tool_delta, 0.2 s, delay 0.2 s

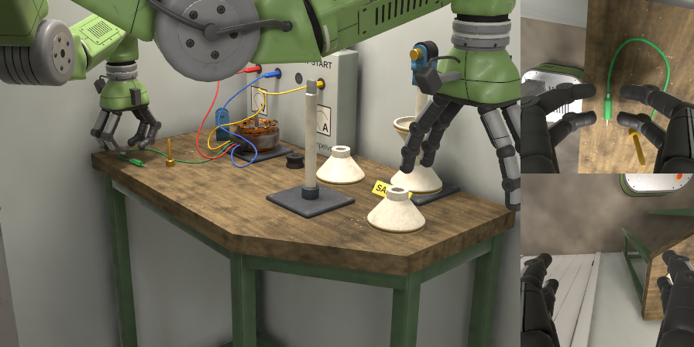R 234 277 742, 0 100 0, -60 0 80, 126, tips 18 -74 147, 18 74 147, -18 74 147, -18 -74 147. L -271 426 1310, 0 100 0, 71 0 70, 24, tips 18 20 130, 18 -20 130, -18 -20 131, -18 20 130. Base. Camera 451, 0 34 94, 100 1 0

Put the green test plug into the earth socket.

R500500500 L499501507500501499499i500499500m500500500r500500500
